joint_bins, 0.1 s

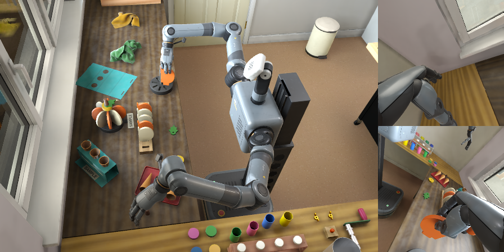R joints 101 121 -100 103 141 -80 -76, 412 -467 239, 2 1 -100, 30 95 2, 4, tips 17 36 123, 24 56 125, 6 56 124, -14 43 56. L joints 77 87 -40 70 -106 90 -156, 603 452 426, 0 0 -100, -91 -42 0, 96, tips 17 13 122, 29 -106 123, 6 -107 125, -18 -107 121. Torso joints 612. Base. Camera 566 969 1541, -12 -61 -78, -99 16 3

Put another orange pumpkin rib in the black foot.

124 129 124 119 129 127 117 0 128 128 128 128 128 128 128 128 128 128 128 128 128 128 128 128 128 128 128 255 128 128 128 128 128 128 128 128 128 128 128 128 128 128 128 128
